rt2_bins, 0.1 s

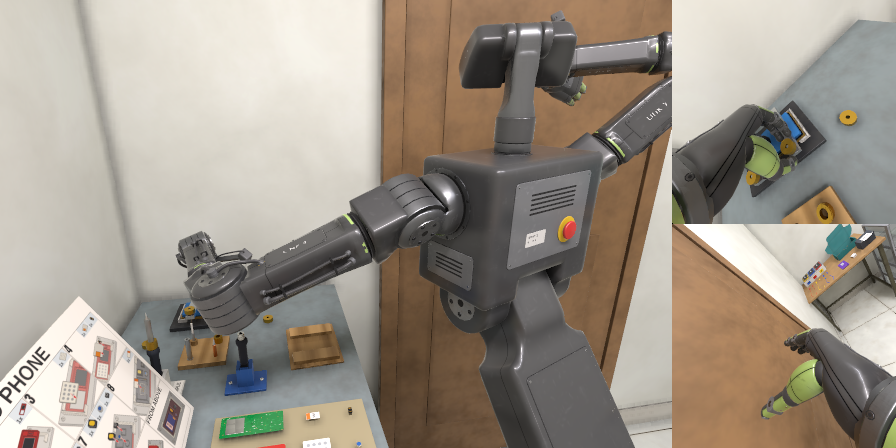R 215 -382 586, 82 -55 -14, -57 -80 -20, 96, tips 15 -12 123, 21 106 124, 4 106 125, -13 107 122, -28 104 102. L 498 436 60, -1 2 -100, -87 48 2, 32, tips 15 -23 124, 24 -70 125, 6 -70 125, -10 -41 62, -21 -39 56. Base. Camera -447 625 578, 83 -46 -32, -49 -87 -2

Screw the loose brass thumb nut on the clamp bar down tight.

0 128 128 128 128 128 128 0 128 128 128 128 128 128 128 128 128 128 128 128 128 128 128 128 127 128 128 129 160 170 128 128 128 128 128 128 128 128 128 128 128 129 128 128 129 128 128 128
